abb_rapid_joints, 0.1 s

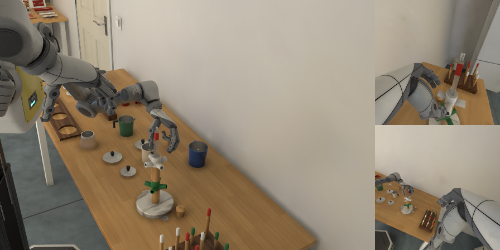R joints 66 133 -40 113 150 -74 -8, 363 -464 689, -11 24 -96, 90 43 0, 104, tips 9 -10 133, 25 112 135, 7 113 135, -11 113 131. L joints 20 21 -28 121 42 -73 43, 546 19 258, -20 -56 -80, -94 35 -1, 56, tips 13 -15 134, 26 -87 135, 7 -87 135, -11 -43 71. Torso joints 900. Base. Camera 518 -1132 1059, 9 85 -52, 100 -7 6
T_ROB_R: MoveAbsJ [66.1,132.7,-40.4,112.7,150.2,-74.4,-8.0], vmax, fine, tool0;
T_ROB_R: g_MoveTo 103.7;
T_ROB_R: Set_thumb [8.8,-10.0,133.1];
T_ROB_R: Set_index [24.9,112.3,134.9];
T_ROB_R: Set_middle [6.5,112.7,135.3];
T_ROB_R: Set_ring [-11.4,113.1,131.3];
T_ROB_L: MoveAbsJ [19.8,21.5,-28.2,121.3,41.9,-73.3,42.6], vmax, fine, tool0;
T_ROB_L: g_MoveTo 56.3;
T_ROB_L: Set_thumb [12.7,-14.5,133.9];
T_ROB_L: Set_index [25.5,-86.8,135.1];
T_ROB_L: Set_middle [7.1,-87.2,135.5];
T_ROB_L: Set_ring [-11.0,-43.4,71.1];
Set_torso [900.2];
Set_base [0.0,0.0,0.0];

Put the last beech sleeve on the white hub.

T_ROB_R: MoveAbsJ [66.2,132.8,-40.5,112.7,150.3,-74.5,-8.1], vmax, fine, tool0;
T_ROB_L: MoveAbsJ [18.6,26.4,-24.2,119.9,48.9,-70.4,36.7], vmax, fine, tool0;
T_ROB_L: Set_thumb [13.0,-14.6,134.0];
T_ROB_L: Set_index [25.6,-86.5,135.4];
T_ROB_L: Set_middle [6.7,-86.6,135.1];
T_ROB_L: Set_ring [-11.0,-43.4,71.2];
Set_base [0.1,-0.1,0.0];
